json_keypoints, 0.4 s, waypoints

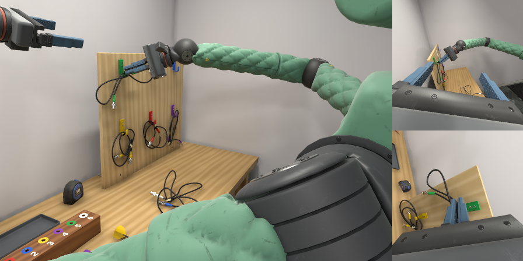R 888 -35 436, 60 72 -34, 41 9 91, 4. L 709 245 537, 18 -98 -7, -94 -15 -31, 110. Base. Camera -21 514 522, 69 -67 -27, -69 -72 5
{"right": {"points": [815.6, -121.5, 477.1, 883.1, -36.3, 424.7, 893.2, -34.2, 446.9]}, "left": {"points": [687.0, 362.4, 545.9, 647.7, 234.9, 517.1, 769.5, 254.4, 557.8]}, "base": [0.0, 0.0, 0.000]}

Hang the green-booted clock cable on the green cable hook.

{"right": {"points": [802.8, -125.0, 440.2, 880.9, -37.7, 412.2, 884.5, -36.9, 431.9]}, "left": {"points": [687.0, 362.2, 546.1, 647.7, 234.8, 517.1, 769.6, 254.2, 558.0]}}
